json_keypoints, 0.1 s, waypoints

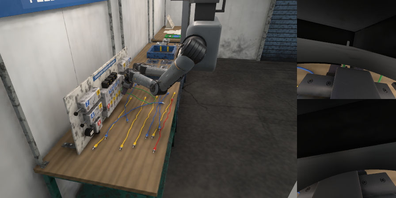R 573 -296 79, 37 0 -93, 0 -100 0, 26. L 571 -131 108, 38 -16 -91, 0 -98 18, 26. Base. Camera 37 1250 871, 20 -85 -49, -97 -22 -2
{"right": {"points": [528.2, -296.3, 190.4, 573.1, -273.4, 79.0, 573.1, -319.6, 79.1]}, "left": {"points": [525.2, -111.4, 217.7, 570.6, -153.7, 112.5, 570.8, -108.6, 104.4]}, "base": [0.0, 0.0, 0.000]}

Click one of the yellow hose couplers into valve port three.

{"right": {"points": [519.3, -295.7, 195.8, 565.4, -273.4, 84.8, 565.6, -319.6, 85.2]}, "left": {"points": [515.6, -108.1, 232.2, 561.0, -150.2, 126.8, 561.1, -105.0, 118.8]}, "base": [0.1, 0.0, 0.000]}
